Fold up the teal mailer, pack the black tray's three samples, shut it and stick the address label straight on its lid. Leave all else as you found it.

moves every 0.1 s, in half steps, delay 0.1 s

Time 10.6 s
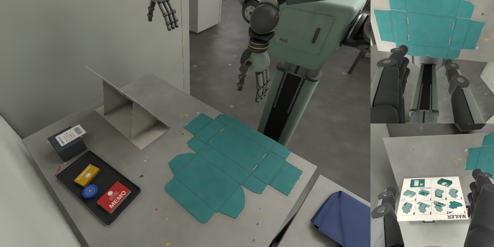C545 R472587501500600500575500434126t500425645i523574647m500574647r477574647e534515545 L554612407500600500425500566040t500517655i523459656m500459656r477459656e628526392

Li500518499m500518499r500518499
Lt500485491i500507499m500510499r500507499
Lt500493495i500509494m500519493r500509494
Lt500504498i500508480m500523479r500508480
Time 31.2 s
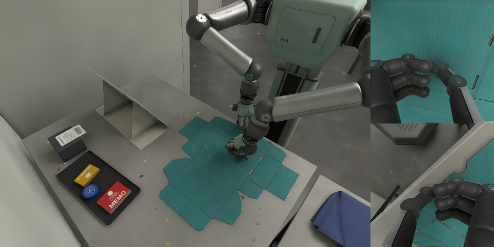C545 R565690438500600500515500401000t500507642i523511608m500512609r477511608e512583472 L555691389491598519571519433000t500498643i523489608m500489608r477489608e627588368

R474470497502464500500t500491504
R478460495500466500500t500491504 Lt500529511
R476462493498466500500
R472468490496466502500t500499501
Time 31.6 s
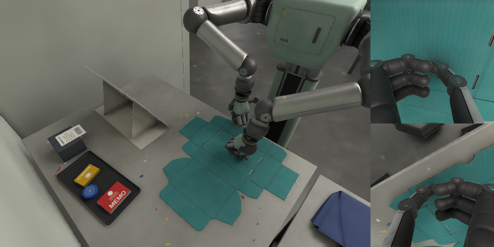C545 R559684437500600499541499409000t500499645i523511608m500512609r477511608e509577476 L555691389491598519571519433000t500498643i523489608m500489608r477489608e627588368

R469472486492468504500t500501499e489468525
R467478484490468503500t500502499e491474526
R465484482490466503500
R463490480490466505500
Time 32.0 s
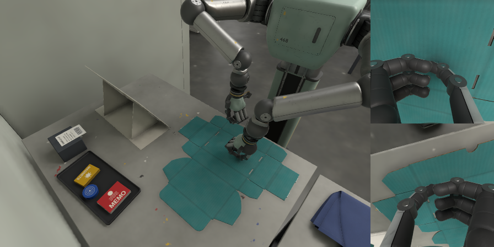C545 R552678434499600492563495423000t500499645i523511608m500512609r477511608e507571482 L555691389491598519571519433000t500499643i523489608m500489608r477489608e627588368

R461496480490468505500
R463502482492470508500
R467506482492472508500
R473508482492482506500
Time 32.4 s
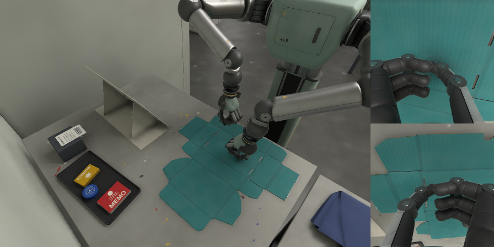C545 R544678430497599485580493440000t500499645i523511608m500512609r477511608e504570487 L555691389491598518571519433000t500499643i523489608m500489608r477489608e627588368

R479512483492494502500
R485512485492498502500
R491510489494500502500
R494506494
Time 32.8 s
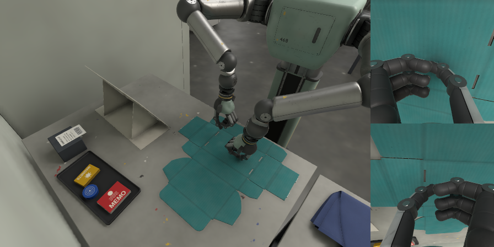C545 R540680426496598478584492446000t500499645i523511608m500512609r477511608e503572490 L555691389491598518571519433000t500499643i523489608m500489608r477489608e627588368

hold
R508494506502498500500 Lt500528510
R519486515508494500500e507480488
R529482524512488501500
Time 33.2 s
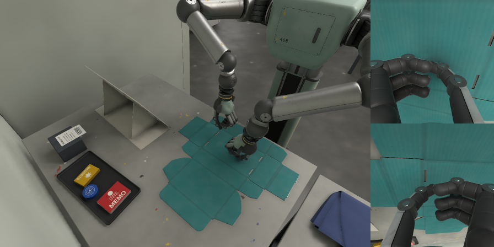C545 R540680427496598479584492446000t500499645i523511608m500512609r477511608e503572491 L555691389491598518571519433000t500499643i523489608m500489608r477489608e627588368

R534484532516484499500
R538494536516480499500
R540504538516478499500
R536516534516476499500
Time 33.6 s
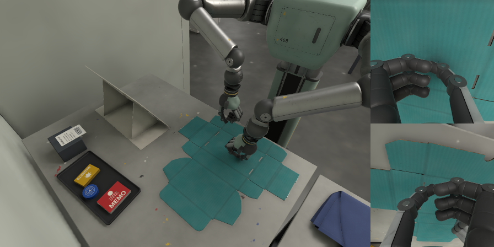C545 R548678434498599489591497458000t500499645i523511608m500512609r477511608e505568487 L555691389491598518571519433000t500499643i523489608m500489608r477489608e627588368

R532522530516474499500
R521516519510484499500e511502477
Re504496492
hold
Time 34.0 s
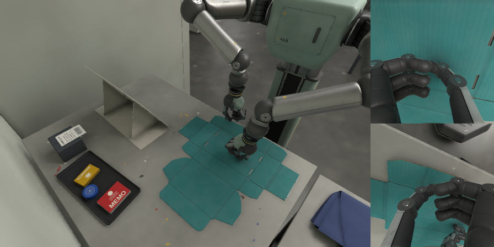C545 R553681440500600498596500471000t500499645i523511608m500512609r477511608e507569482 L555691389491598519571519433000t500499643i523489608m500489608r477489608e627587368

hold
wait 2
R500502498
R500502496
hold
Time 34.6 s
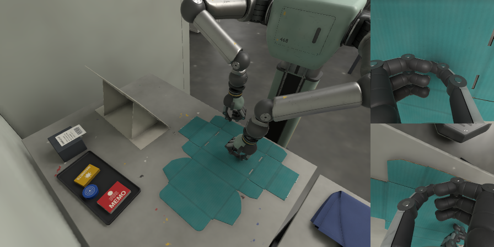C545 R553681440500600498596500470000t500499645i523511608m500512609r477511608e507569482 L555691389491598518571519433000t500499643i523489608m500489608r477489608e627588368

hold
hold
R475506523493494490500
R449510545483490479500
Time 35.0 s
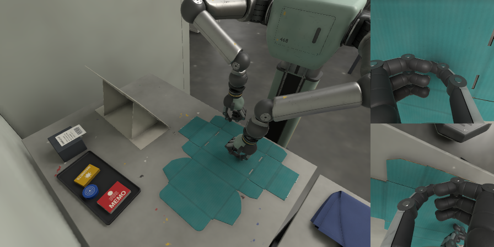C545 R553681440501600497596498471000t500499645i523511608m500512609r477511608e507569481 L555691389491598519571519433000t500499643i523489608m500489608r477489608e627588368

R439512559477488475500e444542687 Lt500528510
R441510555479488477500e466548678
R447500523489494485500e488520606
R453488487
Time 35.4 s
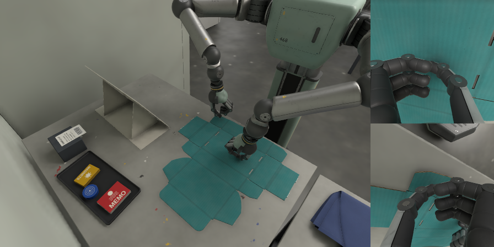C545 R540683451518597483596479480000t500499645i523511608m500512609r477511608e497577516 L555691389491598518571519433000t500500643i523489608m500489608r477489608e627587367

R460480462502504500500
R467478452506512502500 Lt500526510
R477478447508514504500
R489480443508514504500
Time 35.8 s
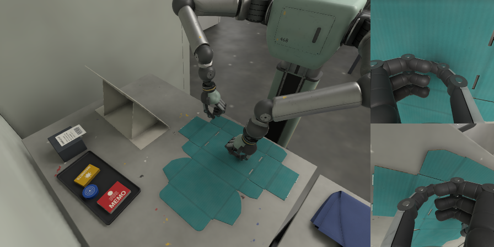C545 R531679442518597484595479475000t500499645i523511608m500512609r477511608e497575517 L555691389491598519571519433000t500499643i523489608m500489608r477489608e627588368

R505484440508514504500
R519486439508516504500e514488425
R533492446508520504500e518488425
R541496454508524502500
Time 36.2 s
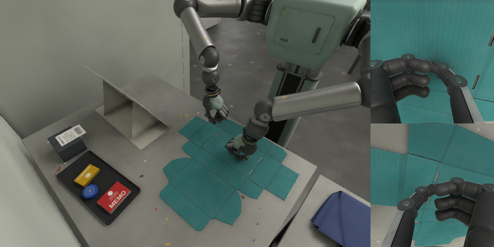C545 R533676430513598488592483463000t500499645i523511608m500512609r477511608e499572502 L555691389491598518571519433000t500499643i523489608m500489608r477489608e627588368

R544502466506524502500
R545506478506524502500 Lt500527511
R545508488506522502500
R540508492506520504500
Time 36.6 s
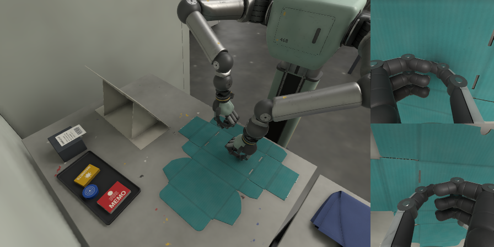C545 R543677424510599492583487446000t500499645i523511608m500512609r477511608e503573489 L555691389491598518571519433000t500499643i523489608m500489608r477489608e627588368

R536508500504518502500
R530508504502516502500
R524506505502512502500
R518506505502508500500
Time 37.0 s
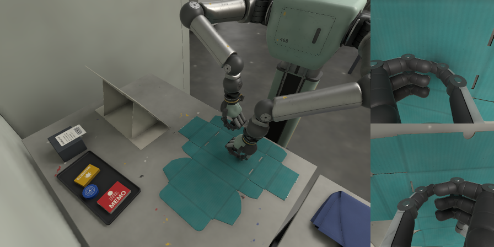C545 R550679424507600493576491436000t500499645i523511608m500512609r477511608e506575483 L555691389491598518571519433000t500498643i523489608m500489608r477489608e627588368

R510504505502504500500
R502500500
R485492489498490500500
R469486476496482498500
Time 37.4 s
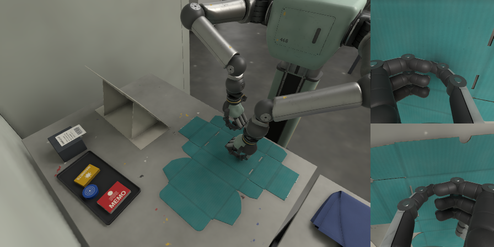C545 R551679424507600494575491434000t500499645i523511608m500512609r477511608e507576481 L555691389491598518571519433000t500498643i523489608m500489608r477489608e627588367

R468484468496482498500e502484500
R472478462496486498500 Lt500528511
R476464469496488498500
R479450481498490498500
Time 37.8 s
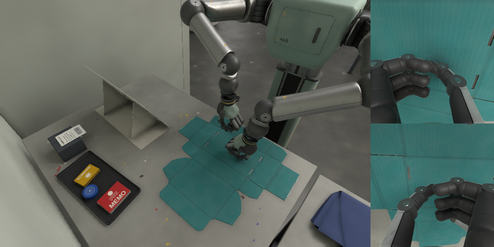C545 R544675417509599492582488444000t500499645i523511608m500512609r477511608e507572482 L555691389491598519571519433000t500498643i523489608m500489608r477489608e627588367

R478436493498492500500
R480436501498494500500
R488460501
hold
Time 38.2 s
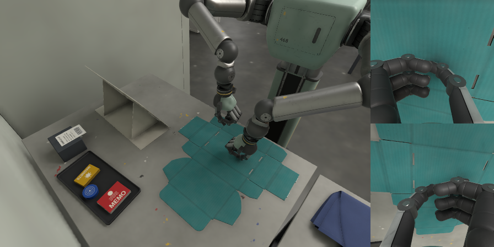C545 R540662416510599491585487450000t500499645i523511608m500512609r477511608e506566486 L555691389491598518571519433000t500498643i523489608m500489608r477489608e627588367

Lt500528510
hold
R494502500
R458508498502504500500e498502504
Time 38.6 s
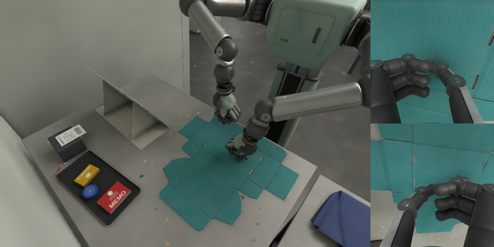C545 R540661416510599491585487450000t500499645i523511608m500512609r477511608e506565486 L555691389491598519571519433000t500498643i523489608m500489608r477489608e627588367

R420516496502510500500e495502510
R402520497502512500500
R400520497504512502500
R400520497504512502500 Lt500529509
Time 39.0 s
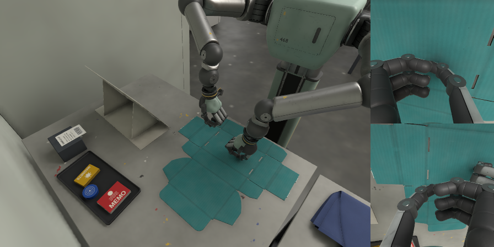C545 R523665415509599492582488443000t500499645i523511608m500512609r477511608e505565488 L555691389491598518571519433000t500498643i523489608m500489608r477489608e627588367

R404520495502512502500
R406522495502512504500
R414526495504510504500
R436542496506508504500
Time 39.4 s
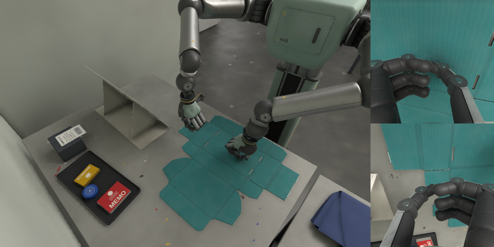C545 R501670414507600494576490436000t500499645i523511608m500512609r477511608e505569487 L555691389491598518571519433000t500499642i523489608m500489608r477489608e627588368

R458554494506506506500 Lt500527510
R482562495506502508500 Lt500526510
R498562496506500508500
R504556498506500508500e516526467 Lt500525511
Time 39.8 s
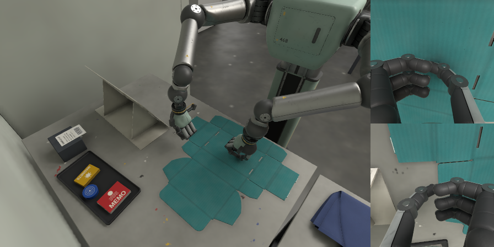C545 R493682413503600498575496433000t500499645i523511608m500512609r477511608e507576480 L555691389491598518571519433000t500499642i523489608m500489608r477489608e627588368

R504544498e511520475
R508528492e511518483
R515516489e509518486 Lt500525511
R517504485e509510484
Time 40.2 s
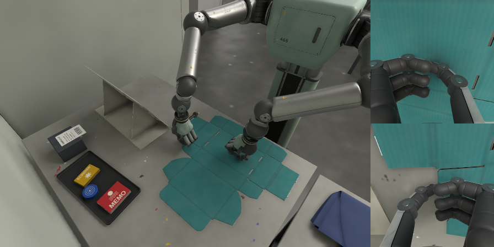C545 R494690412500600500574500433000t500500645i523511608m500512609r477511608e510581475 L555691389491598518571519433000t500499642i523489608m500489608r477489608e627588368

R521502483
Lt500526511
R512502493t500503499
R508502494
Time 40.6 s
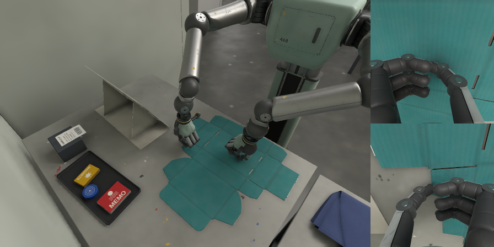C545 R496690410500600500574500433000t500496646i523511608m500512609r477511608e511581473 L555691389491598518571519433000t500499643i523489608m500489608r477489608e627588368

R508500494t500506498 Lt500526511
hold
Rt500508497
hold
R506502496t500510496
Rt500510495
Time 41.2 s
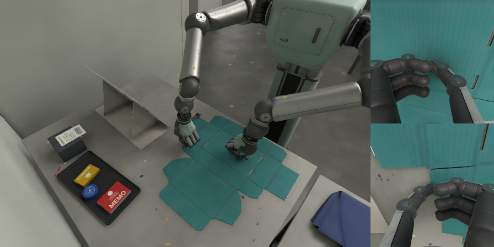C545 R496690410500600500574500433000t500496647i523511608m500512609r477511608e511581473 L555691389491598518571519433000t500498643i523489608m500489608r477489608e627588367

R508496494t500511495
R508490494t500511495
R510482493t500512494 Lt500527511
R513476491
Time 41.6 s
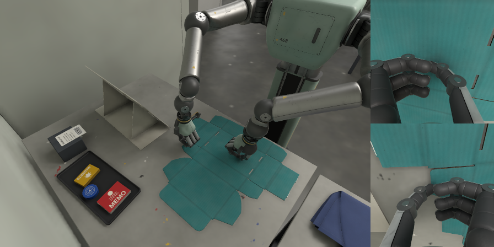C545 R496689410500600500574501433000t500497647i523511608m500512609r477511608e511581473 L555691389491598518571519433000t500498643i523489608m500489608r477489608e627588367

R515470489t500513493
R517468487 Lt500527510
R519470483t500514492
R519472485t500514492 Lt500528510
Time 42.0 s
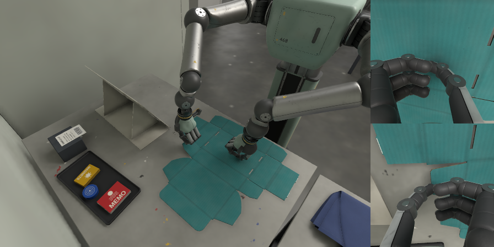C545 R497682409499600500574501433000t500497647i523511608m500512609r477511608e511577474 L555691389491598518571519433000t500498644i523489608m500489608r477489608e627587367

R502482500491500489500t500515491
R481496519481500479500
R475516525479500477500
R477530521483500481500t500499501 Lt500528510
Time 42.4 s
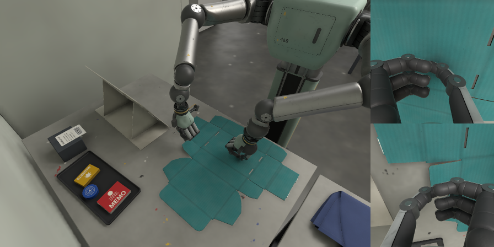C545 R496680411509599492574488433000t500509640i523511608m500512609r477511608e507576481 L555691389491598519571519433000t500498643i523489608m500489608r477489608e627588367

R483538515485500483500t500492505
R488538507485500483500t500490506 Lt500528509
R496536502487500485500
R504530494489500489500
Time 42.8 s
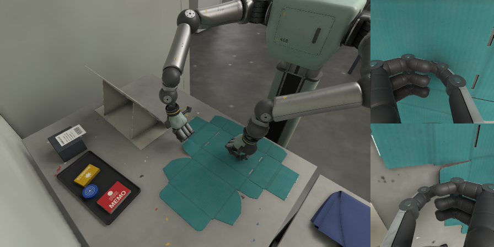C545 R492688413522596481571471436000t500504643i523511608m500512609r477511608e503583489 L555691389491598518571519433000t500498643i523489608m500489608r477489608e627588367

R517516485
R527504475
R529488474502500502500
R521476481506500506500t500499501e507478474
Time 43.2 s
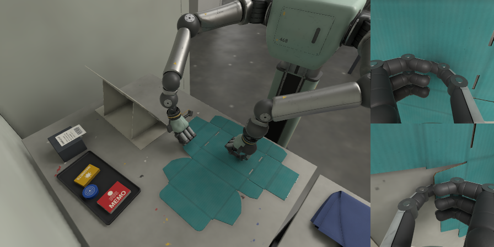C545 R496690409525594477570466437000t500501645i523511608m500512609r477511608e503588489 L555691389491598518571519433000t500499642i523489608m500489608r477489608e627588367

R519464481508500508500
R523458479510500509500
R530458472509500511500
R536462466509500511500 Lt500526511
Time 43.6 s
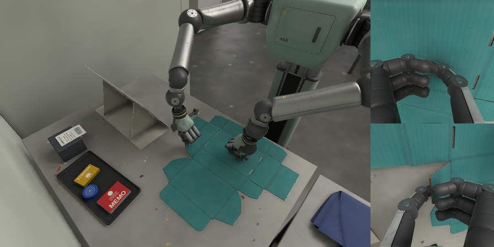C545 R500683405519597483572474435000t500499646i523511608m500512609r477511608e505582485 L555691389491598518571519433000t500499642i523489608m500489608r477489608e627587368

R540472462510500509500t500501499
R542484462510500509500
R542496462507500510500
R542506462507500510500
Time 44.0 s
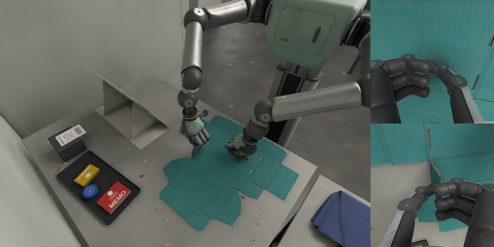C545 R509678398512599489573484434000t500499646i523511608m500512609r477511608e510578475 L555691389491598518571519433000t500499642i523489608m500489608r477489608e627587368

R538514466508500508500t500502499
R532518472508500508500
R525522477506498506500t500502498 Lt500527511
R521524483504500504500
